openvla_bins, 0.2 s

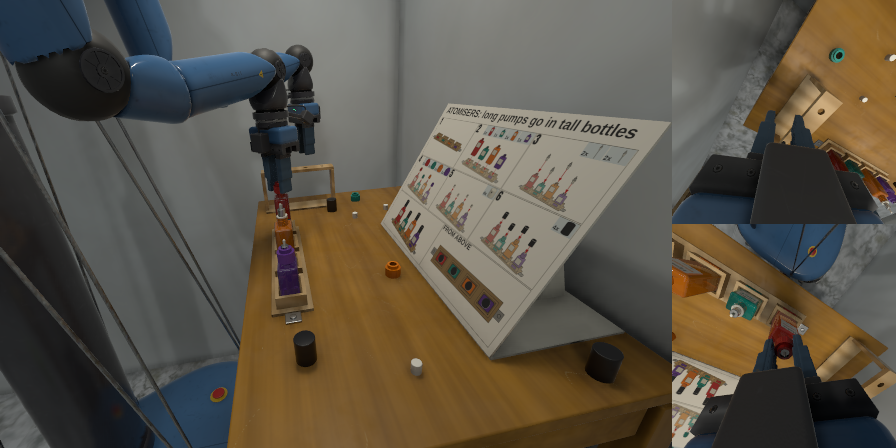R -121 -83 689, 5 92 40, -79 -20 58, 26. L -83 -212 908, 6 92 40, 55 30 -78, 26. Base. Camera 315, -5 -92 -40

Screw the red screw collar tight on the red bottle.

128 128 128 129 143 134 0 128 128 128 128 128 128 70 128 128 128
